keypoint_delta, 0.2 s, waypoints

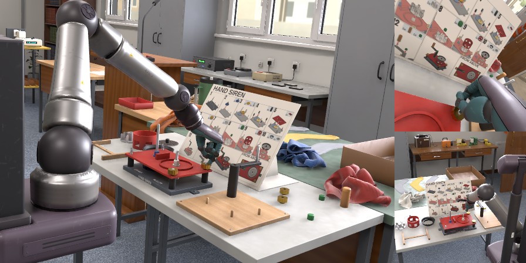R 63 426 1399, 2 100 2, 93 -2 38, 0, tips 28 66 107, 17 56 124, 6 46 60, -10 44 54, -23 43 49. Base. Camera 489, 2 23 97, 100 -8 0

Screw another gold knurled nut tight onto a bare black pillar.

R496503495498500497498501497t489470516i499495497m500501498r499501498l500500500 B500500500
